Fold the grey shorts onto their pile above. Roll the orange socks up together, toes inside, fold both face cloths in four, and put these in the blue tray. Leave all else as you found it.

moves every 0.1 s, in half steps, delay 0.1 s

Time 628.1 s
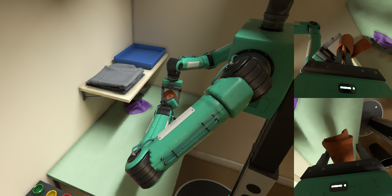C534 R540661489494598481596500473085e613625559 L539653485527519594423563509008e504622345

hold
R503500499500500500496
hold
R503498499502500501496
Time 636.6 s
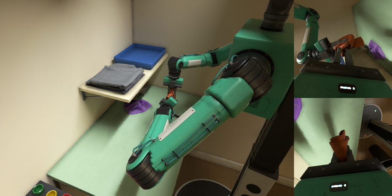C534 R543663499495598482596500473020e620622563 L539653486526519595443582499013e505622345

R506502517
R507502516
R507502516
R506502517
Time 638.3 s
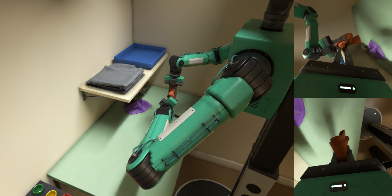C534 R545665508495598482596500473020e627620567 L539653486526519595443582499013e505622345

R516512509503514499500
R525520517504522498500
R531524522504528498500
R533528523504532498500
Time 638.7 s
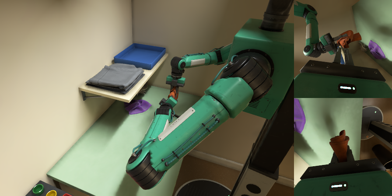C534 R549668511494599484593500462020e631620567 L539653486526519595443582499013e505622345

R532530521505532496506
R531530522506532497500
R530530524506530497500
R530530524505530496500
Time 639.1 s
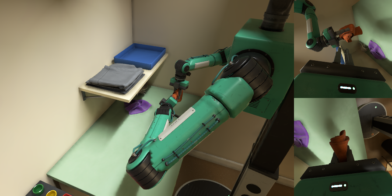C534 R555675516493599489581499442020e639621567 L539653486526519595443582499013e505622345

R530532524504532498500
R527532525505532499500
R528532523505530496500
R527532525503528495500
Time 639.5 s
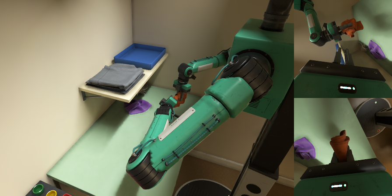C534 R561682521493600494566500425020e647622567 L540653486526519595443582499013e505622345

R527532525503526495500
R525532524503524495500
R525532524503524495500
R527532525502522497500
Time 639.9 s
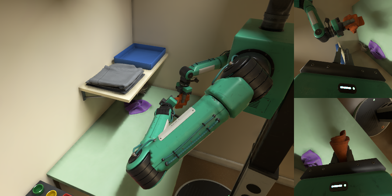C534 R566689527497600497551499414020e652623566 L539653486526519595443582499013e505622345

R525532524502522497500
R525532524503524495500
R523532525503524495500
R523534525500522496500
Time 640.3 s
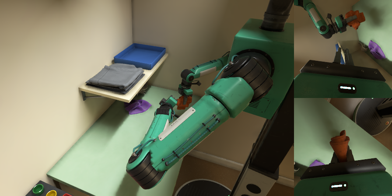C534 R571696532500600499536499407020e657623565 L540653486526519595443582499013e505622345

R521534524500522496500
R521536524503524495500
R519538523503524495500
R517538523503524495500
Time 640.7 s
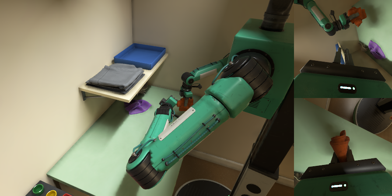C534 R576704537504600500520499402020e660624564 L540653486526519595443582499013e505622345

R513538521503524495500
R508540518502516497500
R503542518
R501542519
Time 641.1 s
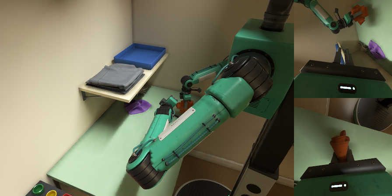C534 R578713542507600500506500400020e660627562 L539653486526519595443582499013e505622345

R498542520
R499540522
R499538525
R499536530
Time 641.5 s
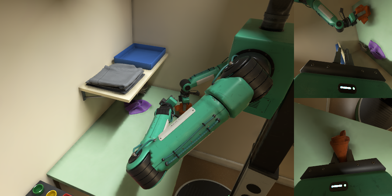C534 R577723547507600500507500400020e658629560 L539653486526519595443582499013e505622345

R499532530
R499524525
R501514519
hold
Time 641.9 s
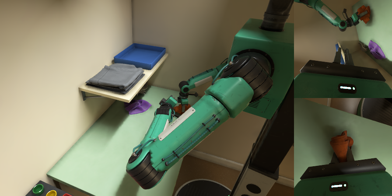C534 R577729553507600500507500400020e656631559 L539653486526519595443582499013e505622345

hold
hold
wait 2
R500498500500502500526
R500494500
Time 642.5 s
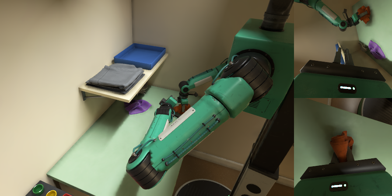C534 R577729554507600500507500400020e656631559 L539653486526519595443582499013e505622345

R501492498
R501492498
R501494498
hold
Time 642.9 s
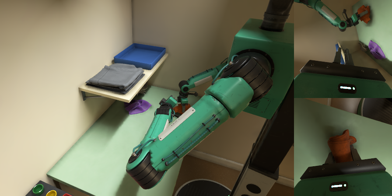C534 R577728554507600500506500400046e656630559 L539653486526519595443582499013e505622345

hold
hold
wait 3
R501494498500500500540
R501490498500500500540
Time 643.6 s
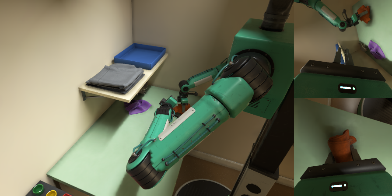C534 R577728554507600500506500400046e656630559 L539653486526519595443582499013e505622345

R503488499502500501540
R503490499502500501532
hold
R501496498
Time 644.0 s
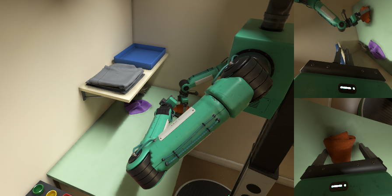C534 R577726554506600501506500400105e657630560 L540653486526519595443582499013e505622345

hold
hold
hold
hold
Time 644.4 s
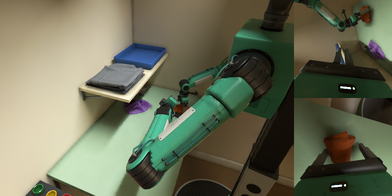C534 R577726554506600501506500400105e657629560 L539653486526519595443582499013e505622345

hold
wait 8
R500496507
R500492516
R497478517
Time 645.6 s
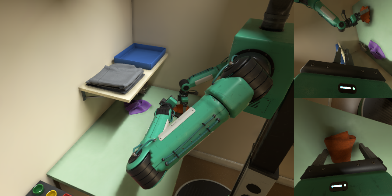C534 R577726555507600501506500400105e657629560 L540653486526519595443582499013e505622345

R496464511
R496456507
R498454503
R497454498500504504500
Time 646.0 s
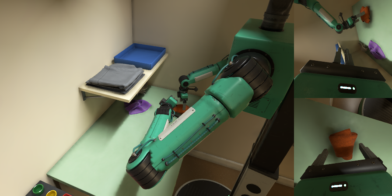C534 R576719558506600501506500400105e658626562 L539653486526519595443582499013e505622345

R492454498499508509500
R488456493500510512500
R482460487499510513500
R478464483500512516500
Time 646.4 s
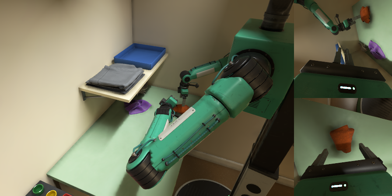C534 R574709557500600501500501400105e661623565 L540653486526519595443582499013e505622345

R474466478501512514500
R472468477499510513500
R472474477500510512500
R479482481499508509500
